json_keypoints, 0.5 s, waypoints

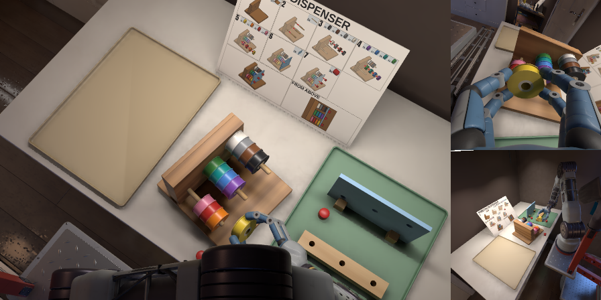R 607 -157 141, 16 92 -35, 94 -3 35, 40, tips 19 -28 146, 18 28 146, -18 28 146, -18 -28 146. Base. Camera 414 -245 1124, 30 22 -93, 57 -82 -1
{"arm": {"points": [586.8, -267.9, 183.9, 578.2, -156.4, 131.0, 634.9, -158.5, 151.9], "thumb": [18.8, -27.9, 146.2], "index": [18.4, 28.5, 146.3], "middle": [-18.4, 27.7, 145.9], "ring": [-18.4, -28.2, 146.3]}, "base": [0.0, 0.0, 0.000]}

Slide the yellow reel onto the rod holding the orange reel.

{"arm": {"points": [560.6, -298.8, 84.8, 566.6, -180.1, 56.9, 609.6, -188.0, 69.4], "thumb": [18.3, -14.8, 142.3], "index": [18.4, 8.8, 139.9], "middle": [-18.4, 9.4, 140.3], "ring": [-18.4, -8.7, 140.7]}, "base": [0.0, 0.1, 0.000]}
